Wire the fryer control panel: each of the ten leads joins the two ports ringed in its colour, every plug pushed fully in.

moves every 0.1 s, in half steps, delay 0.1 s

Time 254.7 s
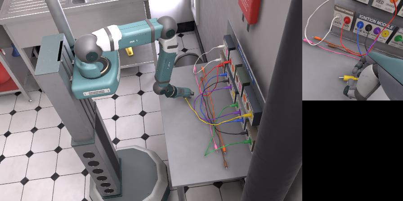C550 R505838532503592539600500492010t518529606i518565607m507544574e490704517

R502518500
R500516500
R500510498
hold
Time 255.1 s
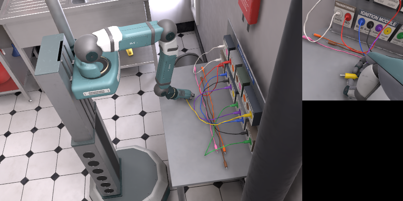C550 R505841532503592539600500492010t518529606i518565607m507544574e489708517

hold
Rt500505500i501496500
hold
Ri501496500
Ri500496500
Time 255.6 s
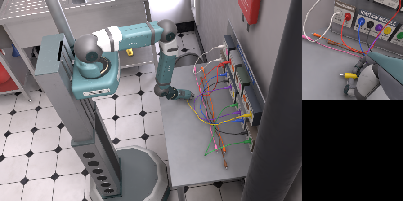C550 R505841532503592539600500492005t518533606i518562607m507544574e489708517

Ri500498500
Rt500499499i500499499
Rt500502498i500496498m500500497
hold
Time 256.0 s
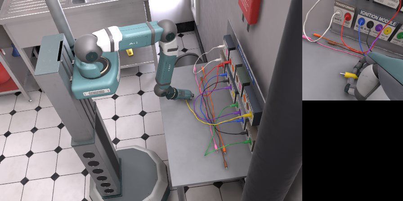C550 R505841532503592539600500492003t518533606i518560607m507544574e489708517

Rt500501499i500499499m500500497
Rt500503500i500498500m500500497
Rm500500497
Rm500500497
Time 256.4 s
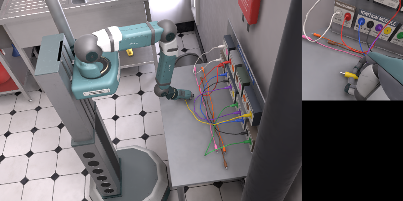C550 R505842532503592539600500492002t518534606i518559607m507544569e489708517

Rt500503499i501497499m500500497
R500496500m500500497
R502472494500502502500m500501498
R506444484502508504500i500497499
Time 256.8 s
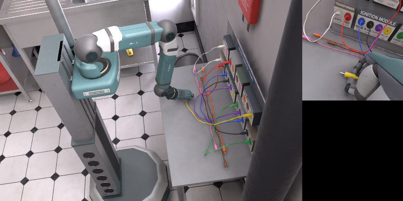C550 R505841532503592539600500492002t518534606i519558607m507544566e489707517

R512430466508522508500
R518426452512534514500t500504498i500496498m500500499
R522432446516540518500t500505498i501495498
R524438446518544520500m500500499
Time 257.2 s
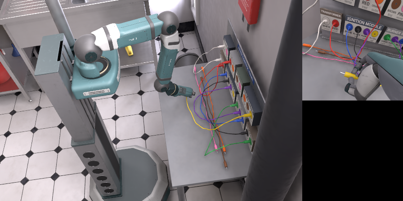C550 R508825524504589545596509473002t518534606i518558608m507545564e493688509

R526444448518546520500t500506497i501494497m500500499
R530448448518546520500t501507496
R534452452516544518500t501508496i501493497
R540454456516544518500t500506497i501494497
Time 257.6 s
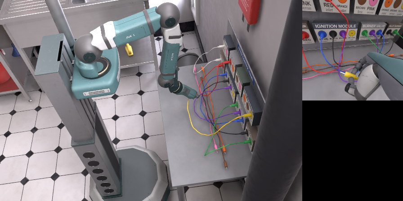C550 R513814515508584554581526448002t518535606i518557607m507545563e493677501

R548458460518546520500i501495498m500501499
R556464468518546520500t500505498i501496498
R570474478518544518500t500504498i501497498
R582484488518544518500t500505498i501496498
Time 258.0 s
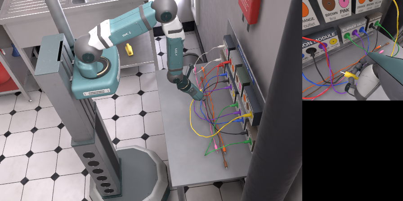C550 R526804507518577561551546427002t518535606i519558608m507546563e490664493

R596494497516544520500t500505497i500495497
R602506505514542520500t501506497i501494497
R590524510512536518500t500507496i501493497
R572540508508528512500
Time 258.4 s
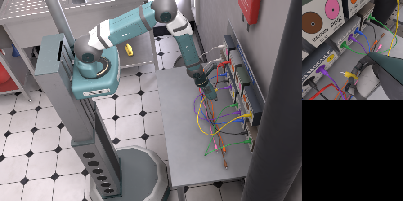C550 R544803507526573563522559422002t518535606i518558607m507546562e491666493

R548550504504516506500t500508496i501493497
R524548502502506502500
R508530500
R502510498t501507497i501494497
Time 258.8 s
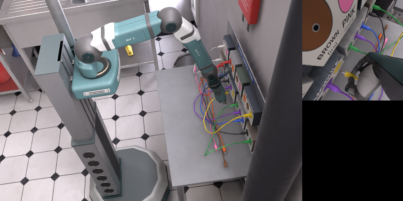C550 R556813508530572562507563423002t518535606i518557607m507546562e495679494

Rt501504498i501496498
R498498498500500500500t500503498i500497499m500499501
hold
R500500500t500504498
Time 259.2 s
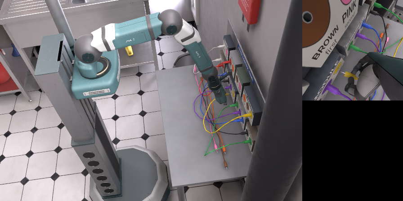C550 R556814508530572562507563423002t518534606i518557608m507545563e495680494

Rm500500501
hold
hold
R502500500500504500500
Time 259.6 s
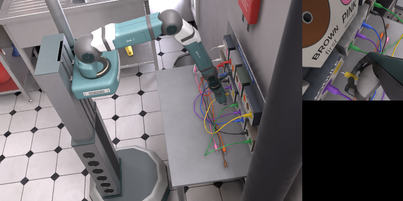C550 R556814508530572562507563423002t518534606i518558608m507545564e495680494

R504500502504510500500
R506502502506518502500
R508502502506522502500
R508502504508522502500
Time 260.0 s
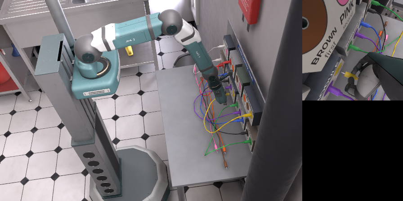C550 R557814508535571561501565424002t518534606i518558608m507545564e495681494

R508502502506516500500
R510500500502506500500
R508500500
R506498500
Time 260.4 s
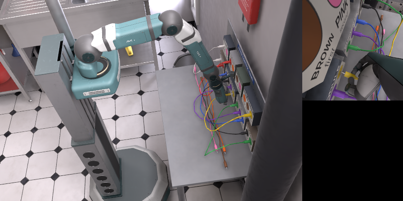C550 R559815509541569560492568427002t518534606i518558608m507545564e495682495

R504496498
Ri501496498
R502496496
hold
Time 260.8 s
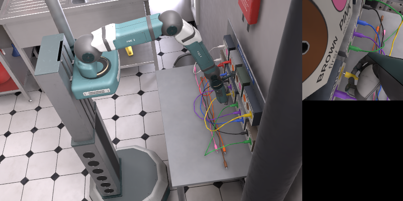C550 R560814509541569560492568427002t517534606i518558608m507545564e495682495

R504498498504508494500
R504500500506514486500t501505498i501495497m500500499
R502500500506512488500t502506498i501494497
R502500500i501495498
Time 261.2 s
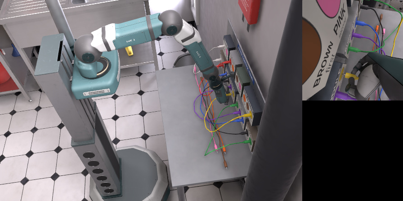C550 R561814508548565559492570429002t517534606i519557608m507545564e495682494

Rt501505498i500496498
Rt502505498i501495498
Rt502507497i501494497
R506500502t503514493i503487493m500500501
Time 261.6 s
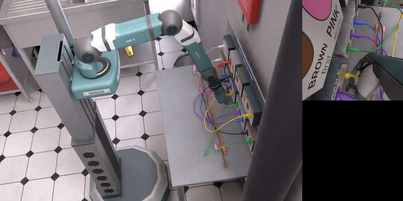C550 R561813508551564558492571430002t517534606i518557608m507545563e495682495

R510500502t504522486i504480486
R514498502t505527481i506476481
R516498502
R518500502t505527481m500500499
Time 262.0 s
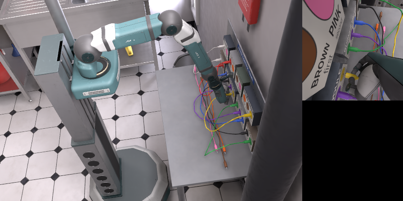C550 R562813509550564558492571430001t517535606i518557608m507545564e495682495

R518498502i506475480
R522498502
R524498502
R522498502
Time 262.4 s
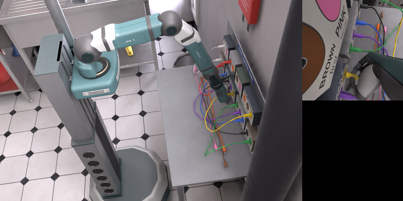C550 R563813509550564558492571430000t515536606i518558608m507545563e495683495

R520496502
hold
hold
hold
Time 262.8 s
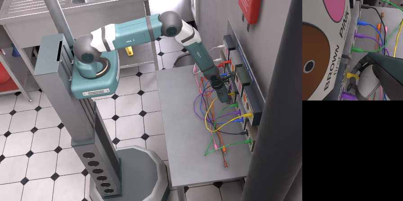C550 R564813509550564558491571430000t514537606i518558608m507545563e495683495

hold
hold
hold
R508498502t505518489i504482488
R506498500t501504498i501495498
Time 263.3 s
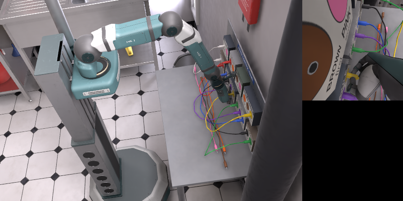C550 R564813509550564558492571430000t514537606i518558608m507545563e495683495

R502498500t500498500i500501500
R498500500t500496500i500504500
Rt500494501i499506500m500500501
R496498498t502493502i499506499m500499505
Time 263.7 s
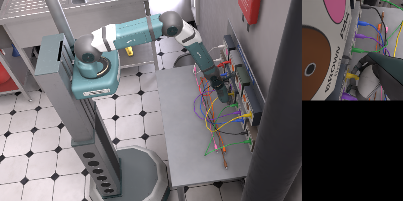C550 R564813509551563558492571430006t514533606i518562609m507545563e495683495

R486484486500502500500t503497500i500503499m500498507
R476470476500504500500m500499507
R472470486502506492500i500499500m499500506
R474478504506508484500
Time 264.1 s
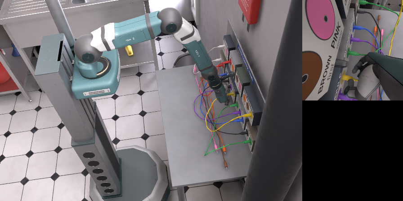C550 R560808505554562557492572431009t517530606i518565608m506543572e494676493

R480492528510510476500t501500500
R486504546514508472500
R492510546514506476500m500500501
R498514538510504484500
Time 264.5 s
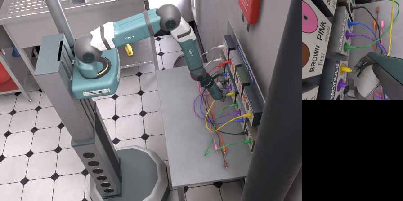C550 R557807512566547558500577437009t518530606i518564608m506543573e494677497

R506516528506500490500
R510518524
R512520526502498500500
R514522530500496500500
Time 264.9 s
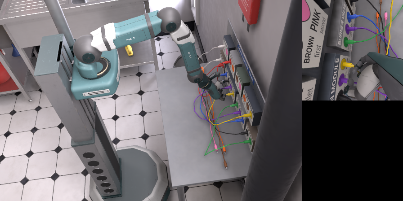C550 R558809515569541559505579439009t518530606i518563606m506543574e494681499

R516522534
R516520532502498500500t500505500i499498502
R508512518i500496501
Ri501495500
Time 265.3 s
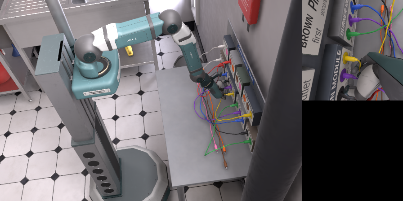C550 R561813521568541561506579440006t518532606i518562608m506543574e494686502

R502500502t500501500i501495500
Rt500497500i501494499
Ri500494500
Rt501509496i502490495m500501499
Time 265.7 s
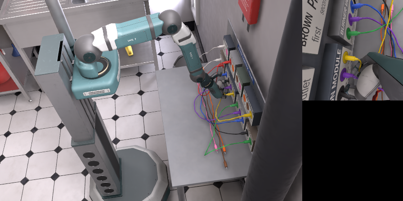C550 R561813521568541561506580440003t518532606i519558608m506543573e494687502

Rt502521489i504482487m500500497
Rt504528482i506476479m500500497
Rm500500497
Rm500500497
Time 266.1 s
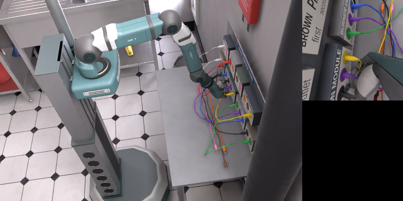C550 R561813521568541561506580440000t517535606i518557609m506544570e494686502

Rt504527481i506475479m500500497
Ri506474479m500500497
hold
Rt504527480i506473478m500500497
hold
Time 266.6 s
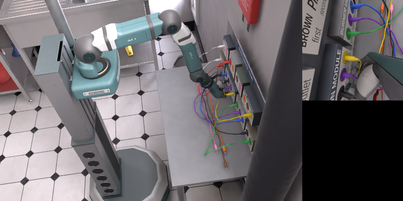C550 R561813520568541561506580440000t517535606i518557609m506544567e494686502

Rm500500497
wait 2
R504500502m500501499
R508498502
R512498504
R516498504
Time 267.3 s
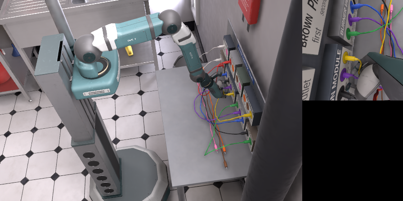C550 R561813520568541561505580440000t517536606i518558609m506545563e494686502

R520496504
R522496506
R522496506
hold
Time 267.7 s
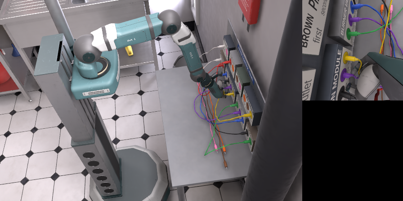C550 R561813520568542561505580440000t516536606i518558609m506545563e494686502

hold
R516498504t505524483i506475480m500500501
R510498504t503514492i503486489m500499505
R506498502500500500500t502500499i501501497m500499509
R500498500t501496500i499505498m500501507
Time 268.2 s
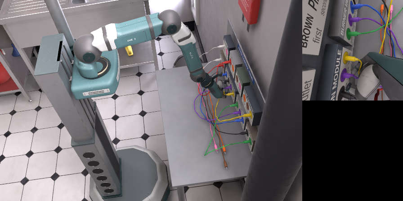C550 R561813520568541561505580440000t516536606i518558609m506544565e494686502

R494498498t501491501i499508499m500500507
R490496494t500491501i498507500
R488496494i499505500m500500504
R486496492t499495500i499505500m500500502
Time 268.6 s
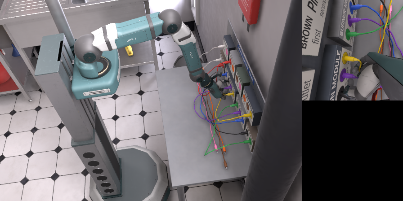C550 R560813520568541561505580440011t517529606i518565607m506544574e494685502

R484494492
R484494490500502500500
R490496494
Rm500499499
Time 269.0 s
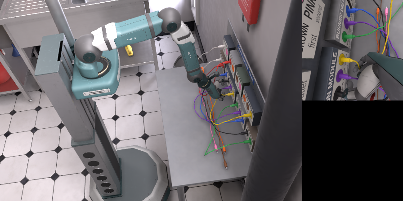C550 R557811518568541560504580440018t517524606i517570607m506544576e494683501

R500500500
hold
Rm500500499
Ri500501501m500500499
R498500498t500497500i500504501
R494498496i499505500m500500499
R490496494
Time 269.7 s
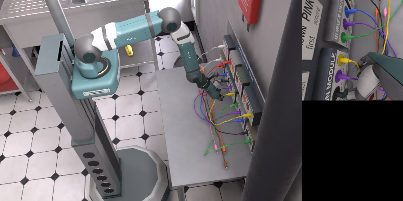C550 R556811518568541560504580440019t517523606i517571608m506543575e494683501

R488496494
R490496494
R490498494
R488498494
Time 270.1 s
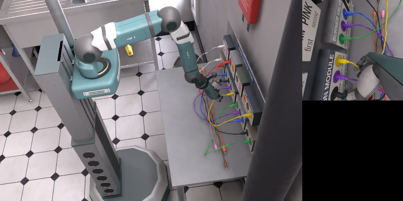C550 R554810517569541560505580440023t517521606i516575608m506544574e494681501

R488498494
R486498494500502502500i500500499
R486498494i500499499
R486498492
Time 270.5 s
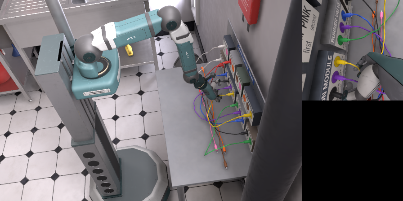C550 R552810516569542560504580440023t517521606i516575608m506544574e494680500

R484498492500502500500
R484496492i500498499
R500500500500500500500
hold
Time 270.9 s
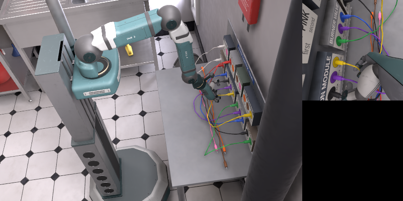C550 R551809515569541560505580440023t517521606i517574608m506544574e494679500

R498502498500502502500
Rm499500501
R496500496i500498498
Ri499498498m500500501
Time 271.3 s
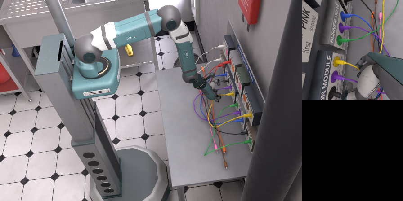C550 R552810516568542560505579439023t517521606i517573608m506543574e494680500

hold
R496500494t499495501i498505500
R492498486502504502500t499494502i498507501
R490494478502506502500i498507501
R488494474500506500500i498505500
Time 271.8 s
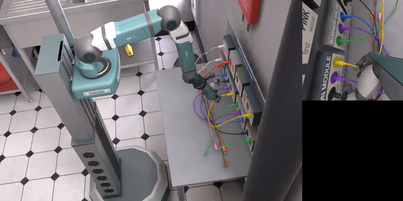C550 R552809515569542559504580440028t516517607i516577608m506544575e494680500

R486494474500506500500t500499500m500500499
R486494474
R486494474500506502500
R486496478i499500498
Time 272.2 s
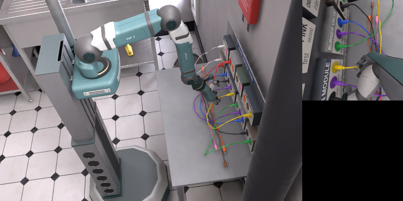C550 R551808511571541557503580440032t516515608i515581610m506544574e494678498

hold
hold
R490502492i499500497
R494504496500500502500m501500500
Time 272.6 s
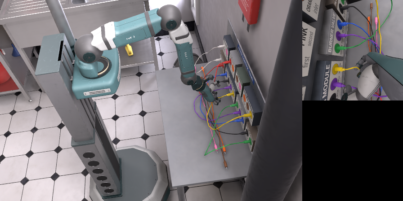C550 R551807510572541557502580440032t516515608i515580610m506544574e494677497

R496504498
R498502500500500504500t499496505i498504504
R498502502t499495506i498505506
R498500502500498502500i499505507
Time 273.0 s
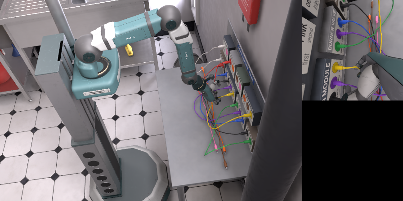C550 R551808511571541557502580440036t515513611i515583612m507544574e494678498

R502498502t500495508i500505509m499500500
R502498504i501502506
R500498506t500494508i501504507
R500500506500498500500
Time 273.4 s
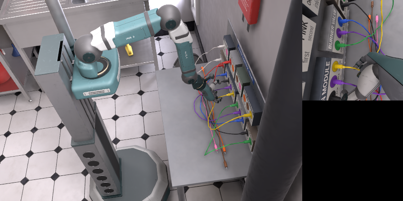C550 R551808512570542558502580440045t515507620i514589622m506544574e494678498

R500500508t502494503i501506502
R500500508i500502500
Rt502492500i500506500
Rt498494500
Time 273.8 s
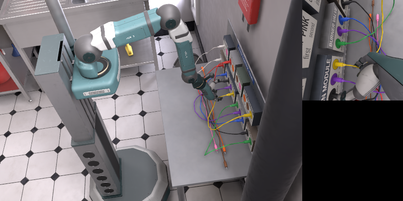C550 R551808514570542558502580440054t517500624i515594625m506544574e493678499

Rt498496500
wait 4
R498498498t500498500i500502500
R496496496
R494494494t500498500
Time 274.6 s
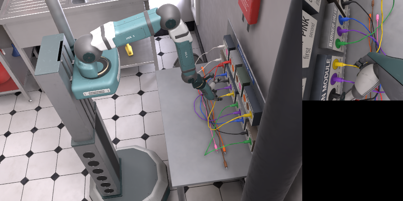C550 R551808513570542558502580440064t515493624i515601625m506544574e493678499

R492494492
R492496492
R492496494500502500500
R492496494
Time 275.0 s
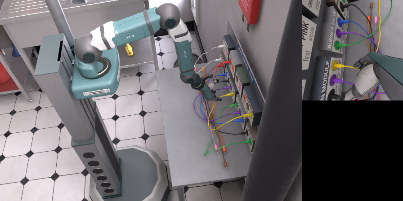C550 R549807512570542558502580440065t515492624i515601625m506544574e493676498

R490496492
R490496492
R492494494
R494494494500502500500
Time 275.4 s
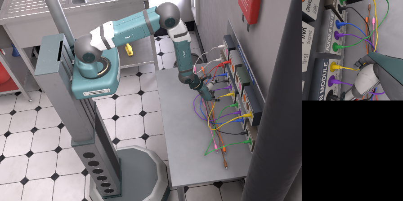C550 R547806511570542557502580440065t515492624i515601625m506544574e493675498

R494494492
R492496492
R492496494
R492496494500502500500
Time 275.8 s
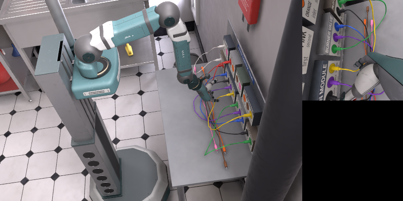C550 R545804509571542557501580440065t515492624i515601625m506544574e493674497

R492496494
hold
hold
hold
R466490498492488498500t500511500i500489500
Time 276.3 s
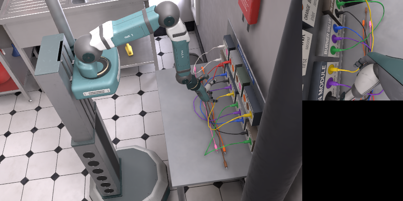C550 R544804508571542556501580440065t515492624i515601625m506544574e493673496

R432482498482474496500t500513498i500487498
R416482506476464494500t500512495i500489495
R416488520474456492500t500510489i501488482
R428498532472452492500t501511484i501490484
